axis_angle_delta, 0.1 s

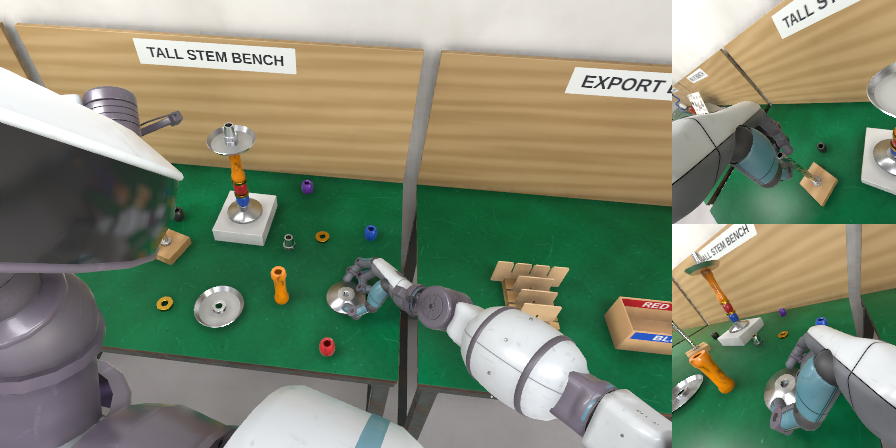R 605 -20 21, -27 72 -64, 93 36 1, 37, tips 23 18 142, 23 97 144, 9 54 93. L 563 444 234, 1 0 -100, -49 -87 0, 10, tips 22 -41 153, 33 -73 155, 9 -71 154. Base. Camera 56 -215 865, 64 26 -73, 39 -92 1

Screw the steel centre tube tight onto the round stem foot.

right position: -0.1 -0.1 -0.8; rotation: -0.47 0.88 0.04 1.2; gripper: 3.8; thumb: -0.3 0.1 0.0; index: -0.3 0.3 0.1; middle: 0.0 0.0 0.0
left position: 0.1 0.0 0.0; gripper: 0.3; thumb: 0.0 -0.3 0.0; index: 0.0 0.5 0.0; middle: 0.0 0.5 0.0
base: 0.0 0.0 0.0
